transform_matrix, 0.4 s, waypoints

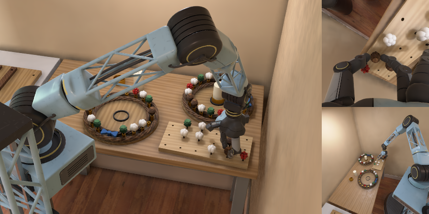R 640 -347 71, 0 0 -100, 60 80 0, 27, tips 0 -26 176, 30 125 157, 0 24 179, -30 124 157. Base. Camera -499 -821 1271, 63 44 -64, 57 -82 1
matrix: -0.796 0.605 0.001 0.640 0.605 0.796 0.004 -0.347 0.002 0.004 -1.000 0.071; gripper: 0.027; thumb: 0.000 -0.026 0.176; index: 0.030 0.125 0.157; middle: 0.000 0.024 0.179; ring: -0.030 0.124 0.157
base: 0.000 0.000 0.000

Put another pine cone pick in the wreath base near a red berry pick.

matrix: -0.796 0.605 0.001 0.642 0.605 0.796 0.004 -0.325 0.002 0.004 -1.000 0.135; gripper: 0.009; thumb: 0.000 -0.010 0.169; index: 0.030 0.117 0.164; middle: 0.000 -0.002 0.167; ring: -0.030 0.117 0.163
